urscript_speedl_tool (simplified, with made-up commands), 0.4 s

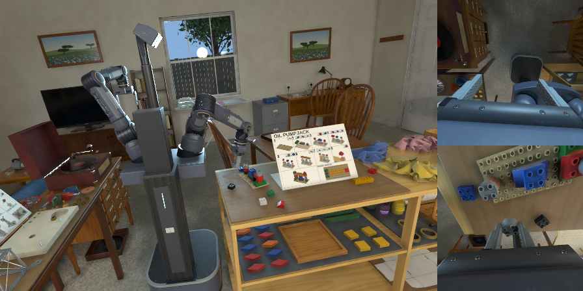R 45 558 1248, -25 97 -4, 17 0 -99, 30. L -654 198 1626, 0 100 0, 100 0 4, 110. Base. Camera 661, -4 33 94, 99 11 0

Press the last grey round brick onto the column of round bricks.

right: speedl(in_tool([0.106, -0.058, -0.081, 0.02, 0.00, 0.17]), a=5)
right: rq_move(255)
left: speedl(in_tool([0.000, 0.000, 0.000, 0.00, 0.00, 0.00]), a=5)
left: rq_move(0)
set_base([0.000, 0.000, 0.000])
